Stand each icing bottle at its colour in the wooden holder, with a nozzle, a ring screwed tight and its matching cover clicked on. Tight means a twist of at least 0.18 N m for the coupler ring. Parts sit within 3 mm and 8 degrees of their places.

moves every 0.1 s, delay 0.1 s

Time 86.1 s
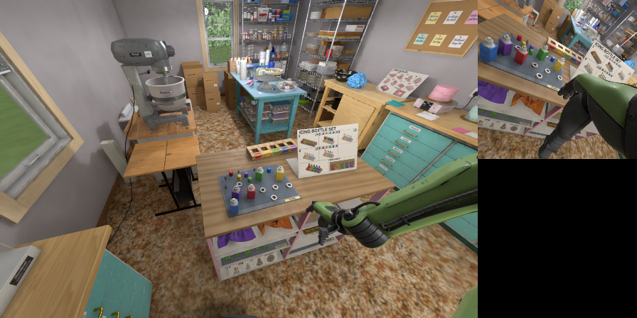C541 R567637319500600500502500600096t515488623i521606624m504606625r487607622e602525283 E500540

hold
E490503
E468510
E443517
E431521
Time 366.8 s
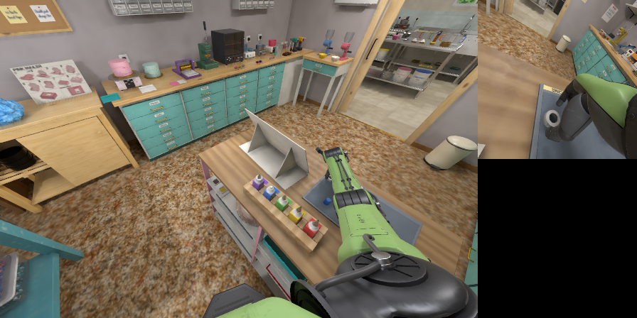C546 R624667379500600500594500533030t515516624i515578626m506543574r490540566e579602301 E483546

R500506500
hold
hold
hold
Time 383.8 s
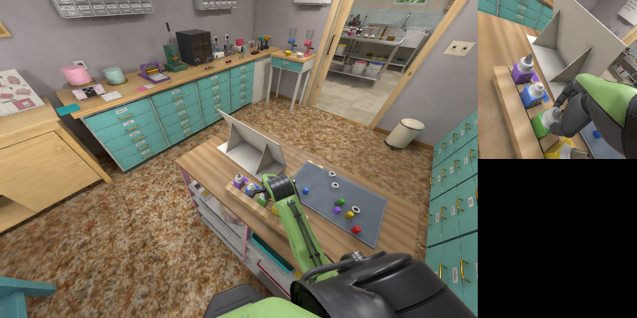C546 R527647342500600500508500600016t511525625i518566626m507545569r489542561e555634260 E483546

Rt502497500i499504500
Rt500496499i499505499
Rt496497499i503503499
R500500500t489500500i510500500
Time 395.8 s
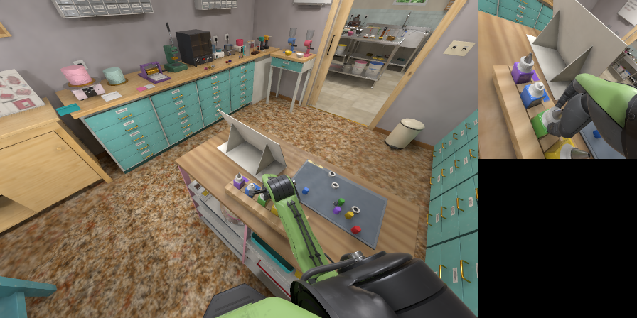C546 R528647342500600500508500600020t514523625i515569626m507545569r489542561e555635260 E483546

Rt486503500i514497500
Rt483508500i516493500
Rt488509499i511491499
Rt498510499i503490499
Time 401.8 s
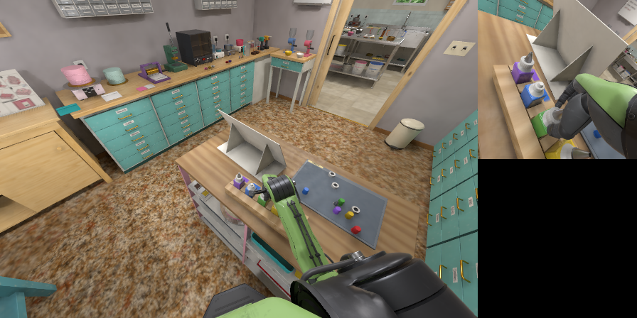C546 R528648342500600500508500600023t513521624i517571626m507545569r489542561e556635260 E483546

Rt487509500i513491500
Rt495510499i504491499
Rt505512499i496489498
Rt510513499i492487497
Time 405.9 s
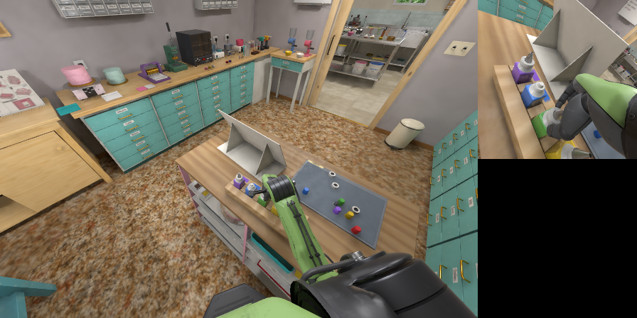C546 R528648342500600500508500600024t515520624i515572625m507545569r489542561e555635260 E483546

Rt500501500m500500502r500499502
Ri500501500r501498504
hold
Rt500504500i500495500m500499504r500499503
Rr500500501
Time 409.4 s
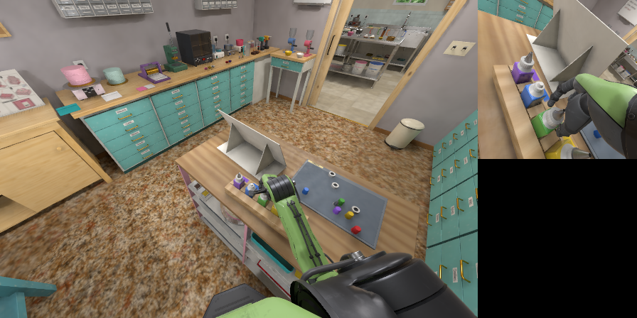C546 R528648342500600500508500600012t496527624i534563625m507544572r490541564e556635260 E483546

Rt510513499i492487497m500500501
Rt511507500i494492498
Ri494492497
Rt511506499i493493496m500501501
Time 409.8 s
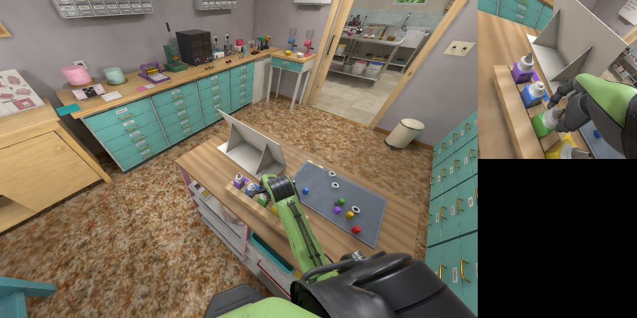C546 R528648342500600500508500600005t499531624i531559625m507544573r490541566e556635260 E483546

Rt512506498i493493496
Rt514507498i492493496r500500501
Rt515507498i492493497
Rt516508498i492492497
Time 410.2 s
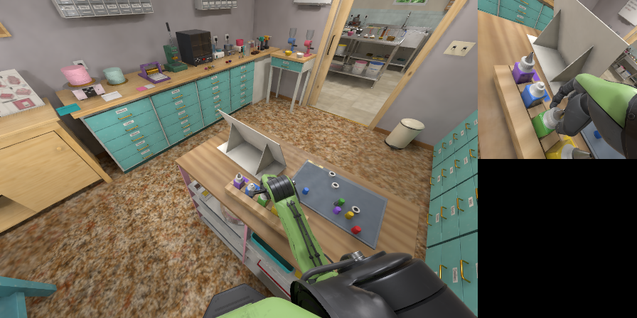C546 R527648342500600500507500600010t500529623i525562625m507545574r490541566e555635259 E483546

Rt517509498i493491497
Rt515510498i495490497
Rt511495501i496504500
Rt508491501i498507500
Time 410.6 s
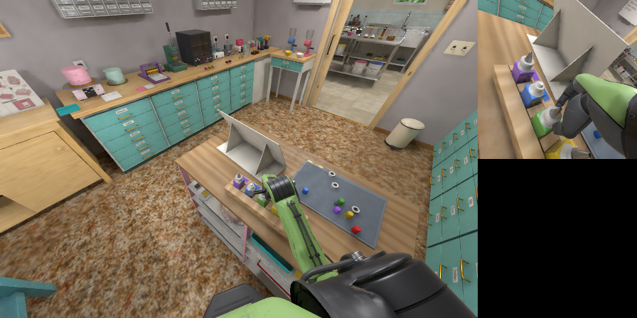C546 R527648342500600500507500600012t507528623i516565625m507545574r490541566e555635260 E483546

Rt507491501i500507500
Rt497495500i505504500
Rt488501500i512499500
Rt483506500i517494500
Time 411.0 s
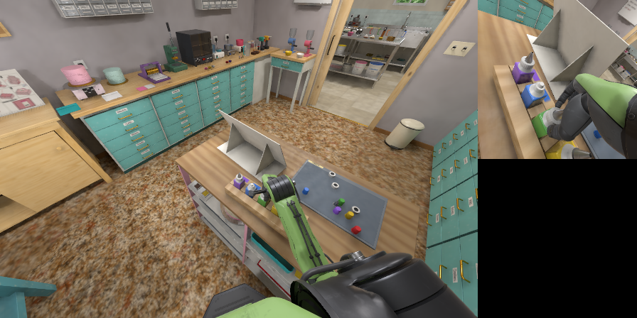C546 R528648342500600500507500600024t512519624i518571625m507545574r490541566e556635260 E483546

Rt484509500i514492500
Rt493510500i506491500
Rt503512500i498489499
Rt510513499i493487497
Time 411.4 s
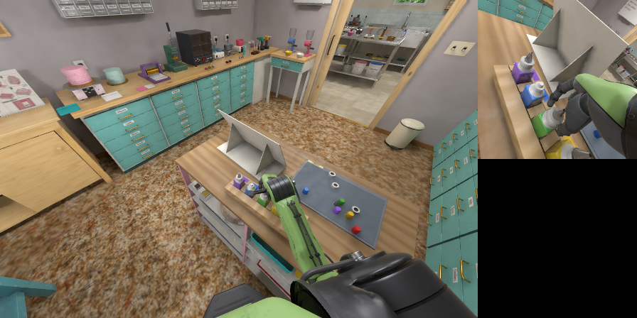C546 R528648342500600500508500600010t495529624i533562625m507545574r490541566e556635260 E483546

Rt512508500
Ri494492497
Rt510506500i493492497
Rt511506499i492493497
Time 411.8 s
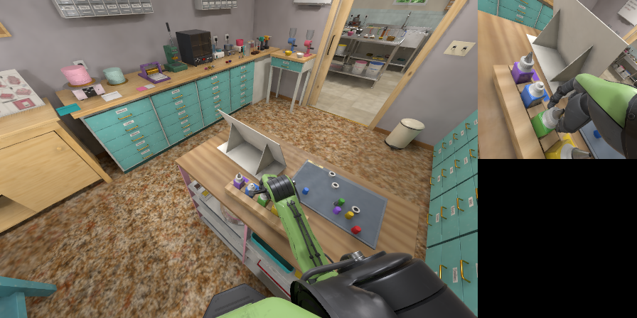C546 R528648342500600500507500600006t500531624i530560625m507545574r490541566e555635260 E483546

Rt513506498i492493496
Rt515506498i492493496
Rt517507498i493492496
Rt517508498i493492497
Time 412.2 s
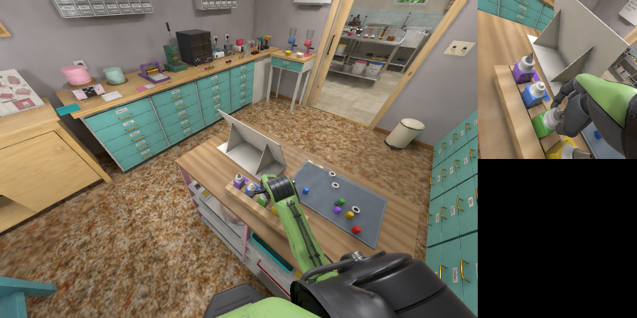C546 R527648342500600500507500600011t501528623i523563625m507545574r490541566e555635259 E483546

Rt516510498i495491497
Rt512509499i497491498
Rt509502500i499496499
Rt508494501i499504500
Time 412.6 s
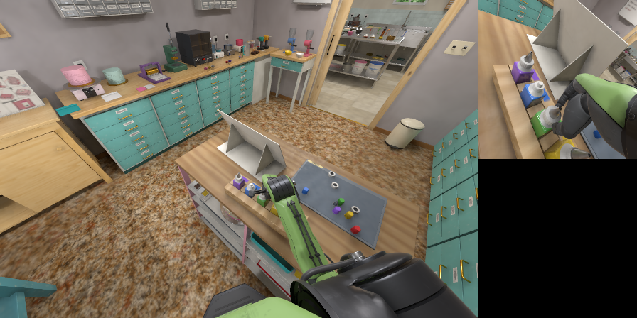C546 R527648342500600500507500600011t507528623i516564625m507545574r490541566e555635260 E483546

Rt508490501i499507500
hold
hold
hold
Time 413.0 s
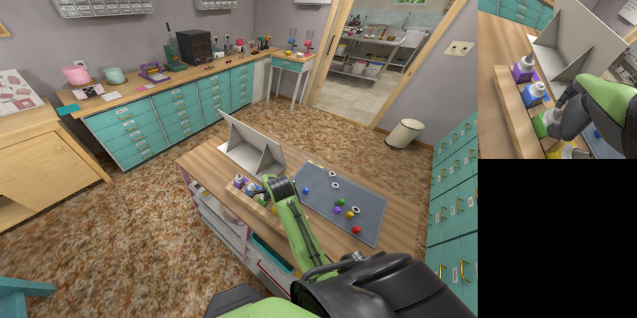C546 R528648342500600500507500600024t515519624i515571625m507545574r490541566e556635260 E483546

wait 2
Rt500501500i500501500m500499500r500499500
Rt500502501i500502501
Rt500499501i500505501
R500489500500501500500t500497500i500505500
R500474500500502500500i500504500
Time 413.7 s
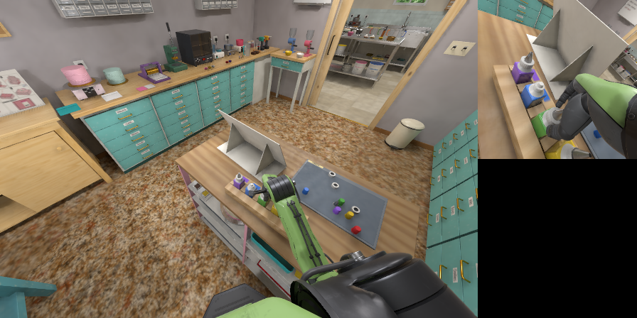C546 R528648342500600500508500600025t515519624i515574626m507544574r490540566e555635260 E483546

R508466503500508500500t500498500m499499500
R520467507500515500500
R533480512500521500500
R543496515499525500500
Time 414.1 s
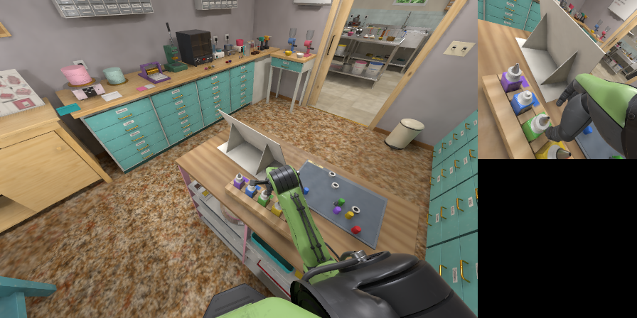C546 R532636343500600500519500598030t515516624i515578626m506543574r490540566e558632269 E483546

R548509516499527500500
R548517516500526500500
R548521515500526499500
R548521515500526499500
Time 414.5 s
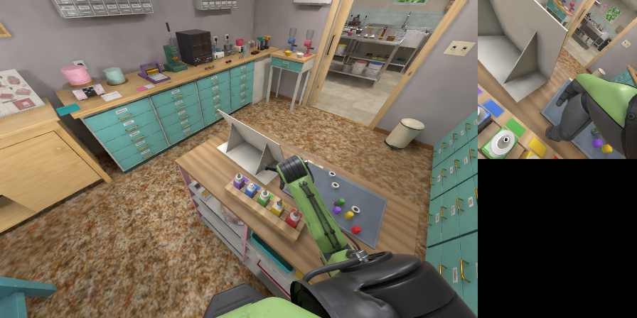C546 R550638350500600500554501584030t515516624i515578626m506543574r490540566e570626273 E483546

R548521516501525499500
R548521516501525499500
R548521516500525499500
R547521515500524500500
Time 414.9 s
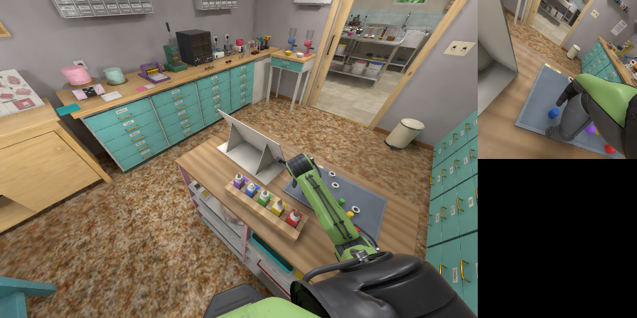C546 R570647356500600500581500558030t515516624i515578626m506543574r490540566e578621276 E483546

R545519515501521499500
R542518513501518499500
R535515511500514500500
R527511508500509500500
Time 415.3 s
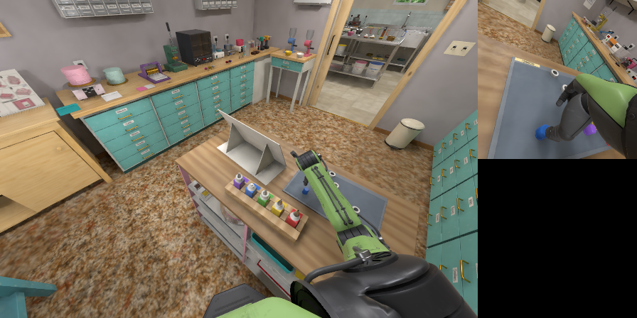C546 R589656362500600500596500530030t515516624i515578626m506543574r490540566e580617282 E483546

R516506505501505500500
R507502501
hold
hold
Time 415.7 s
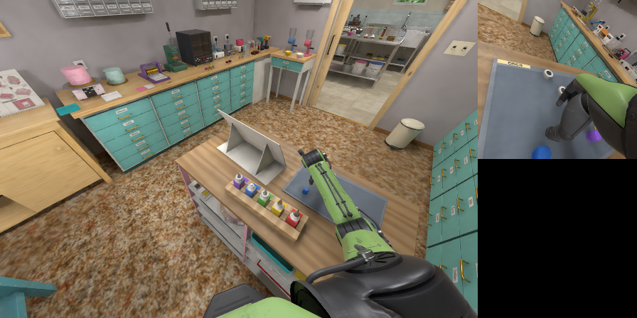C546 R597659365500600500598500520030t515516624i515578626m506543574r490540566e580615285 E483546

hold
B500500493
B500500478
R501500499500500500500 B500500460
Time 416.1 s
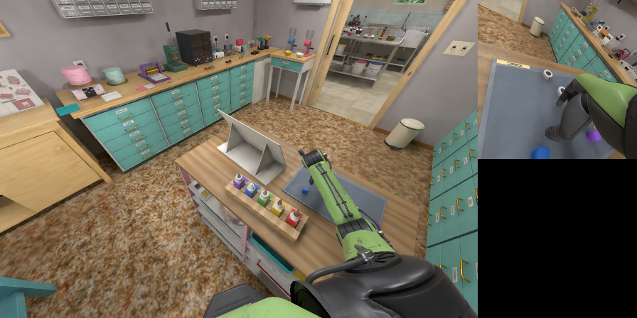C546 R597659364500600500598500520030t515516624i515578626m506543574r490540566e581615285 E483546

B500500445
R501500499 B500500437
B500500436
B500500443
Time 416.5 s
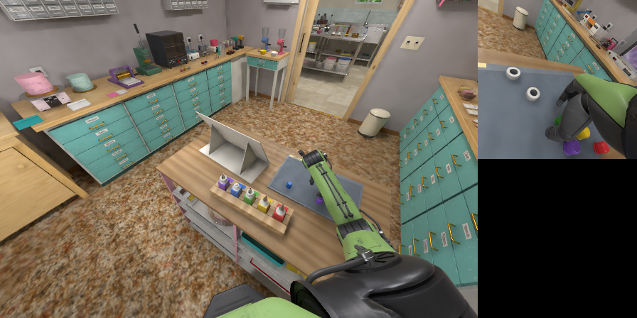C546 R597659364500600500598500520030t515516624i515578626m506543574r490540566e581615285 E483546

B500500457
B500500475
hold
R498500501
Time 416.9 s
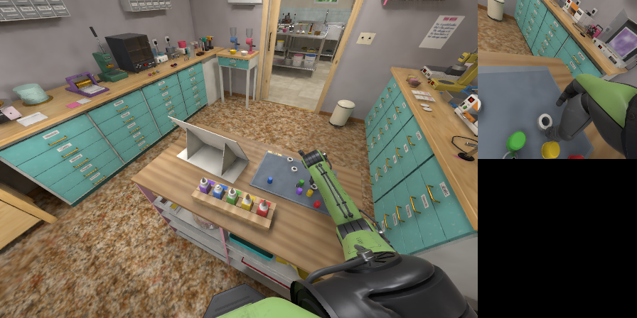C546 R597659365500600500598500520030t515516624i515578626m506543574r490540566e580615285 E483546

hold
hold
hold
R498508502500494500500
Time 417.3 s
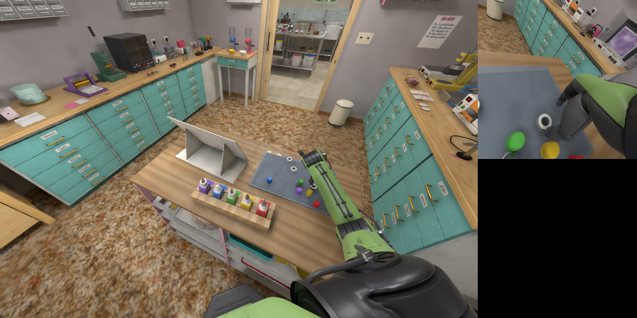C546 R597660365500600500598500521030t515516624i515578626m506543574r490540566e580615285 E483546

R497516503500489500500
R497520502500489500500
R499518501500491500500
R499514500500493500500
